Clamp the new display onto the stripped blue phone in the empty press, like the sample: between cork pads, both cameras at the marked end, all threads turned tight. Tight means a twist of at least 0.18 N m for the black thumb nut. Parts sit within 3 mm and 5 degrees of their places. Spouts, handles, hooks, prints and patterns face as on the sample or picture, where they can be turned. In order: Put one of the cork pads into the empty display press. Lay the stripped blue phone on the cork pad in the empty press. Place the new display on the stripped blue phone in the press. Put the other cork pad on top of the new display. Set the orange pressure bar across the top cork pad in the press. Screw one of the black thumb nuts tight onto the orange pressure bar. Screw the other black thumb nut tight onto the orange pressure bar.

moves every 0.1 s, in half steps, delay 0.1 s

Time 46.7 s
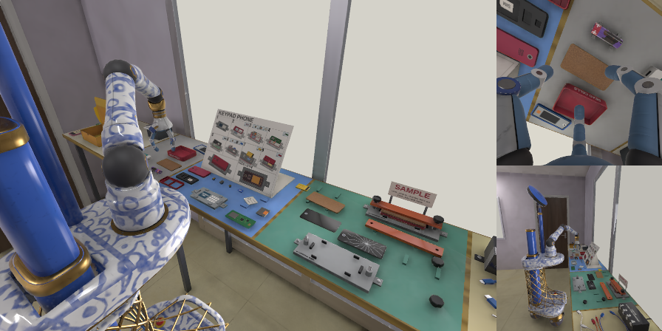C529 R400626541506600494424509564080t500452646i541524647m458524647e399531470

R499536504
R499554504
R499564502
R500558500
R502542501
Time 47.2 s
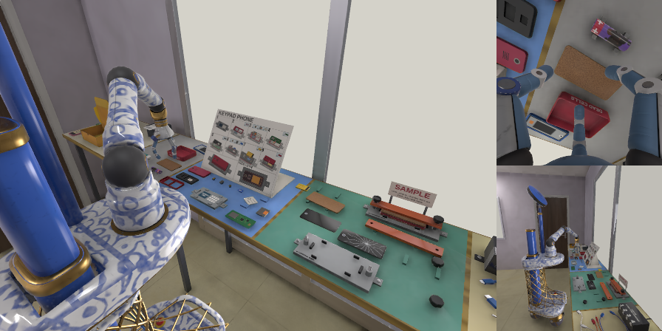C529 R400639541506600494424509564080t500452646i541524647m458524647e399537473

R500526500
R500518500
R500512500
R500506500
hold
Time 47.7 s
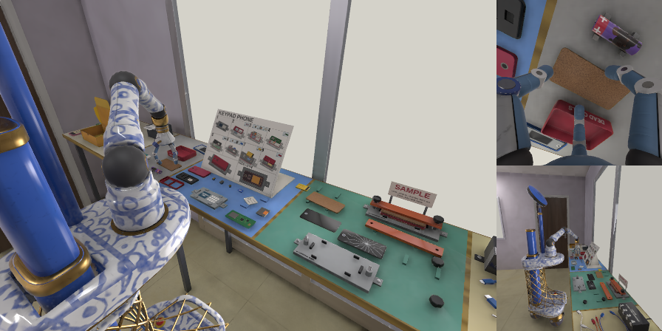C529 R400645541506600494424509564080t500452646i541524647m458524647e399541475

hold
hold
R501508498
R501518498
R501518498501500498500
R501512498
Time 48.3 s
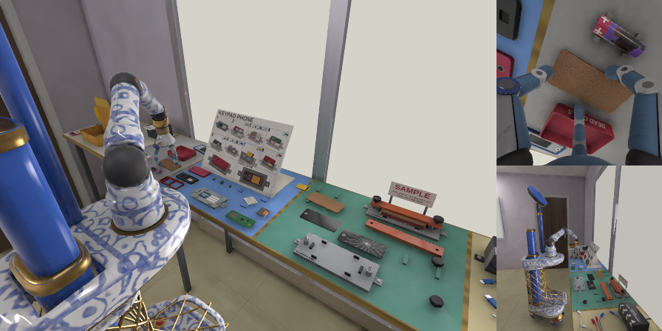C529 R400647541506600494424509564080t500452646i541524647m458524647e399542476

R498508499
R500506500
hold
hold
hold
Rt500506500i495497500m505497500
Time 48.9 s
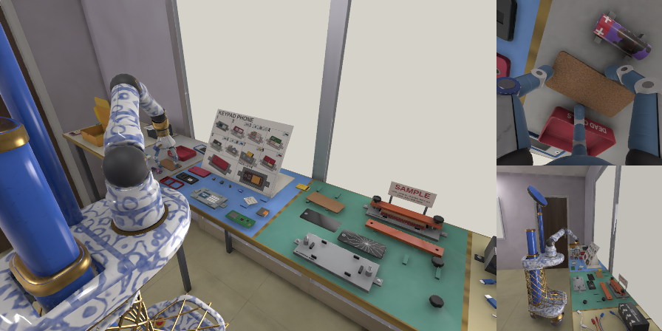C529 R400649541507600494424509564080t500452646i541524647m458524647e398543476

Rt500511500i491494500m510494500
Rt500512500i490494500m510494500
Rt500512500i490494500m511494500
Rt500502500i496498499m504498499
Rt500504498i490495497m510495497
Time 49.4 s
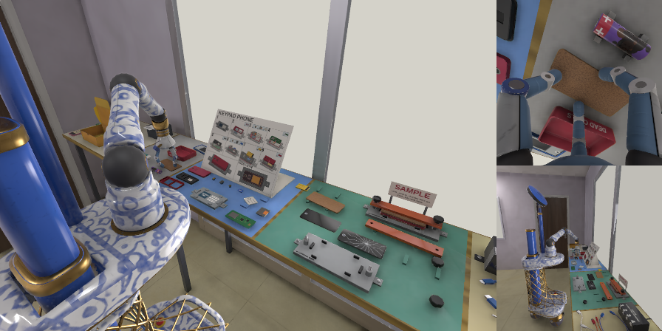C529 R400649541507600494424509564059t500466646i535519647m465518648e398543476

Rt500507497i484492494m516492494
Rt500511496i480490493m520491493
Rt500508498i480492494
hold
Rt500501500
